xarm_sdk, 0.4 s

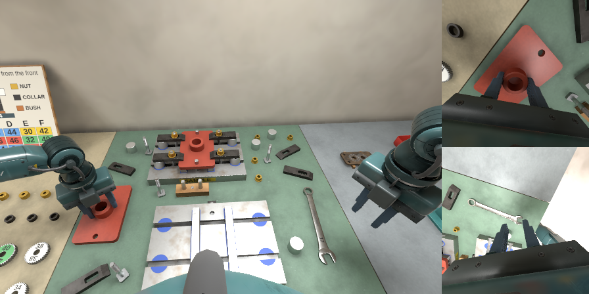R 316 -309 1013, 0 0 -100, -86 -51 0, 31. L 436 297 887, 1 0 -100, 50 -87 0, 47. Base. Camera 112 -4 1406, 72 -4 -69, -5 -100 0
right.set_servo_cartesian([316.3, -309.3, 1012.6, -179.8, -0.2, -59.6])
right.set_gripper_position(236)
left.set_servo_cartesian([435.7, 296.6, 886.8, 179.9, -0.4, 30.1])
left.set_gripper_position(366)
base.move(0.0, 0.0, 0.0)

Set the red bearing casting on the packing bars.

right.set_servo_cartesian([316.0, -309.2, 1012.6, -179.9, -0.3, -59.4])
left.set_servo_cartesian([435.0, 294.2, 917.1, 179.9, -0.5, 30.1])
left.set_gripper_position(271)
